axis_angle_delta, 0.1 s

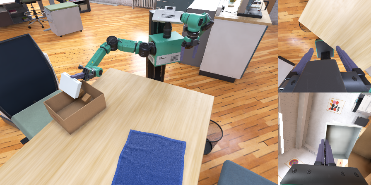R 338 -737 1000, 67 -63 40, 12 -43 -89, 2. L 390 -26 1019, 0 0 -100, 0 -100 0, 80. Camera 1165 -629 1551, -70 25 -67, 33 94 0

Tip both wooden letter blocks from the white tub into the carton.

right position: -0.8 2.2 1.0; rotation: -0.93 -0.35 -0.12 8.5; gripper: 0.0
left position: 0.0 0.0 0.0; rotation: -0.60 -0.80 -0.01 0.1
